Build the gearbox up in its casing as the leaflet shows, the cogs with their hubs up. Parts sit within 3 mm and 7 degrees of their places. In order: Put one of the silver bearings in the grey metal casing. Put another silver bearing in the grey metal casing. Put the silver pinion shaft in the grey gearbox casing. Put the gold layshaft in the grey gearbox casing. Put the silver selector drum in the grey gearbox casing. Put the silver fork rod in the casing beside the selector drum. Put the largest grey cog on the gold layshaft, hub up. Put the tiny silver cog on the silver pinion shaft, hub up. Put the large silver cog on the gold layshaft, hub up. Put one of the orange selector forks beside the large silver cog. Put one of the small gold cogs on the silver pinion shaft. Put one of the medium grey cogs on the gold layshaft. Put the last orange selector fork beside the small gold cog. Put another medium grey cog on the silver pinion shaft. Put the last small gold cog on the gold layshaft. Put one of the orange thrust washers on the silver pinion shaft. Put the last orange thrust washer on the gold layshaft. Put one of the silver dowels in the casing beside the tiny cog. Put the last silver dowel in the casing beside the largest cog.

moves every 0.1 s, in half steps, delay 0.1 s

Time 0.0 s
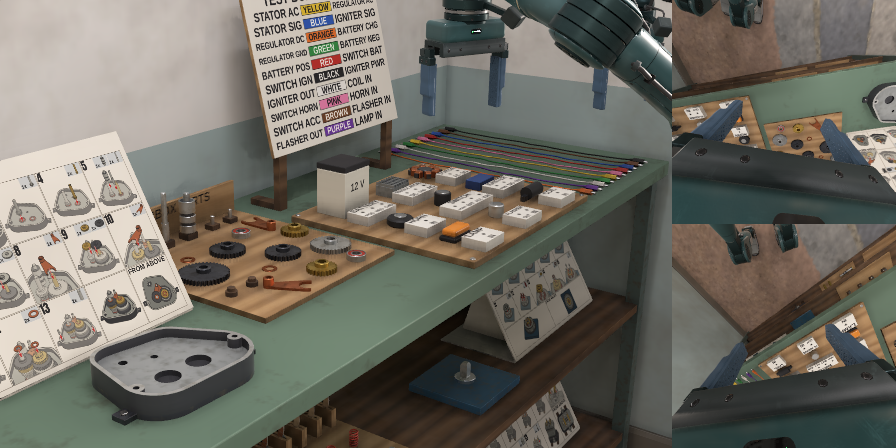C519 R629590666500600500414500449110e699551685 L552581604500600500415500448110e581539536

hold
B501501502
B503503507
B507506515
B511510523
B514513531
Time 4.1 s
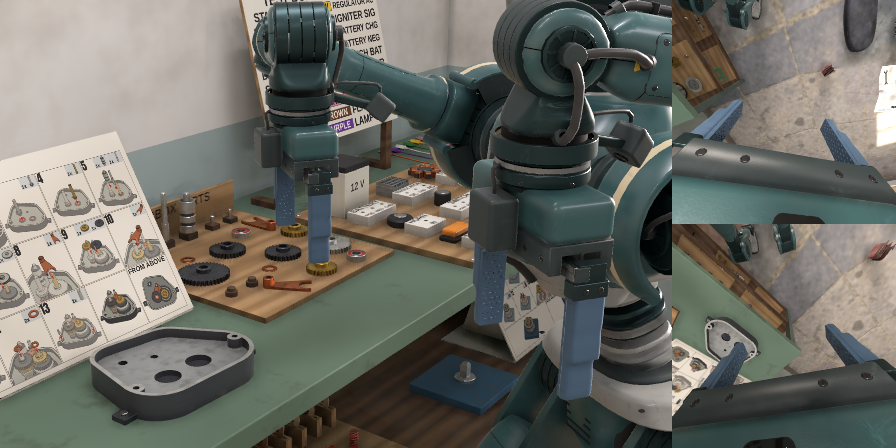C519 R496590494500600500533500406110e491551567 L542581407500600500534500406110e614539422

R499524563500510500460
R499530584500516500460
R499536595500518500460
R499538601502518499467
R498540604502520499500e493518606
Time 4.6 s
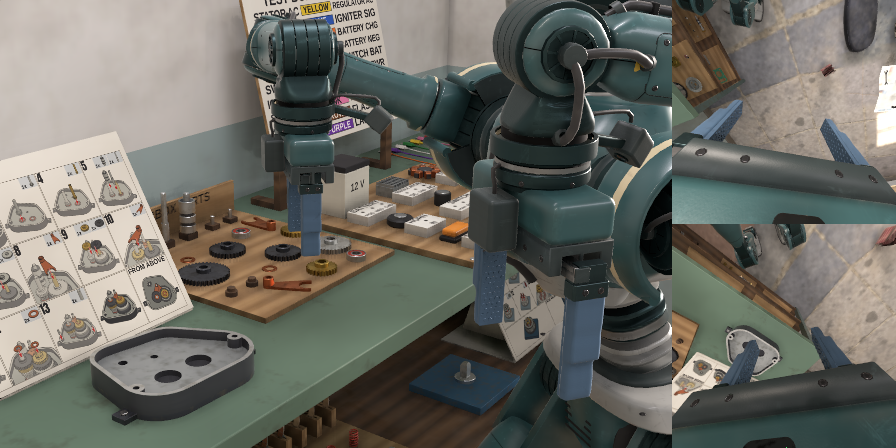C519 R496598515499600500520500402069e486555585 L542581407500600501534500406110e614539422

R499538601500520500500
R500538603500520500500
R499540606502518499500
R499540606502518499500
R498538604502520499500
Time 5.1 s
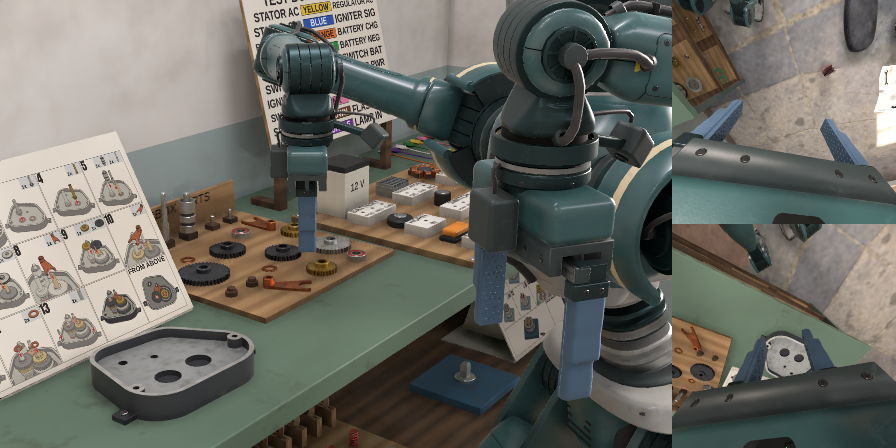C519 R496609543499600500502500400049e487562614 L542581407500600501534500406110e614539422

R499538601502520499500e545530603
R500538603502520499500e558528602
R499538601500518500500
R499538601500518500500
R503538604502520499500
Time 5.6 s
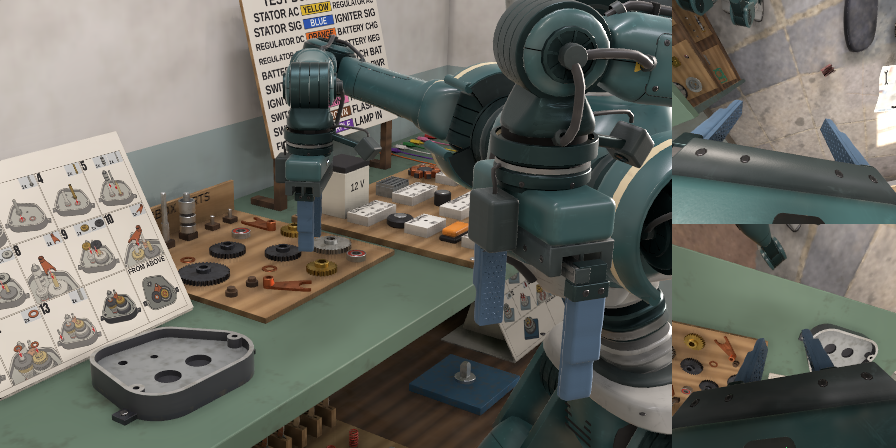C519 R496620571500600499484499401049e500571643 L542581407500600501534500406110e614539422

R505536604502520499500
R508536602502520499500
R512534605502520499500
R516534606500520500500
R517532603501520502500e633534535
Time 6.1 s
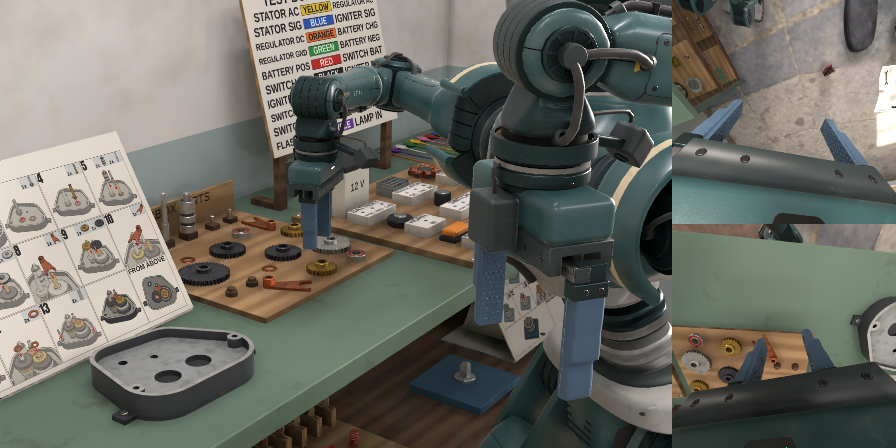C519 R499629599500600500466500406049e529582664 L542581407500600501534500406110e614539422

R522532603503520501500e629532522
R524530603502520499500
R527530601502520499500
R530528602502520499500
R533526599502518499500e601510483
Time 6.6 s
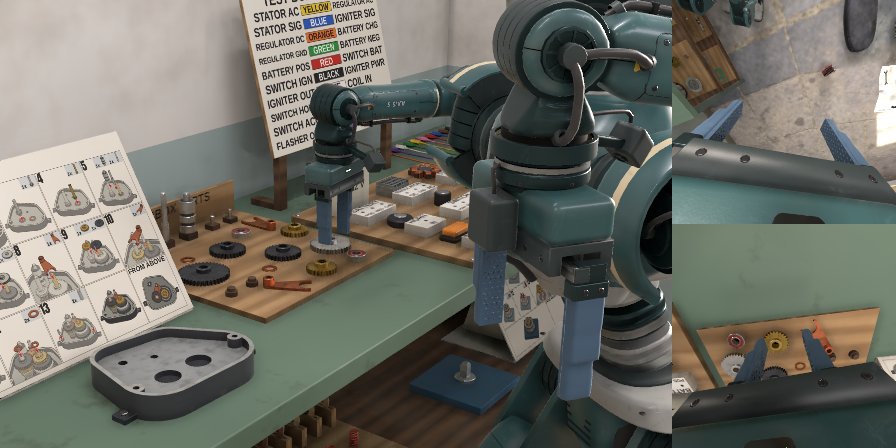C519 R506638627500600500449500414049e564588669 L542581407500600500534500406110e614538422

R533524594501518502500e590510477
R528522577500516500500e570506481
R523520558502512499500e543502485
R513520533
R507522519
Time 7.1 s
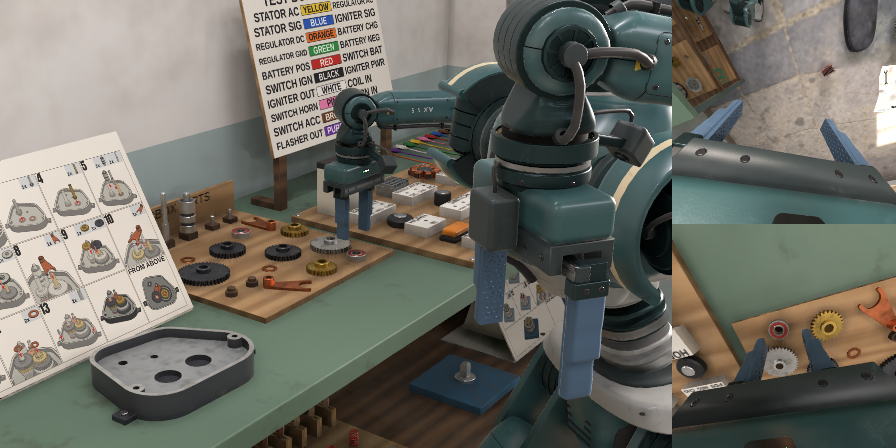C519 R513645648500600500438500422049e585590664 L542581407500600500534500406110e614539422

R501516508500502500500
R499512503
hold
hold
hold
